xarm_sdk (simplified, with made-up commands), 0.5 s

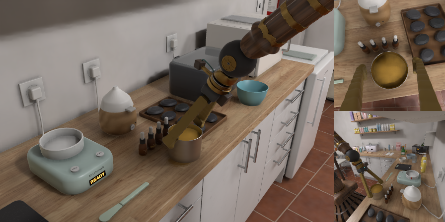R 768 -23 82, 49 -2 -87, -3 -100 0, 140. Camera 284 703 611, 54 -70 -46, -79 -61 0
arm.set_servo_cartesian([768.5, -23.0, 82.4, -179.9, -29.7, -2.0])
arm.set_gripper_position(850)

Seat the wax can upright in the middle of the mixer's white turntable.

arm.set_servo_cartesian([781.5, -23.3, 59.5, -179.9, -29.8, -2.0])
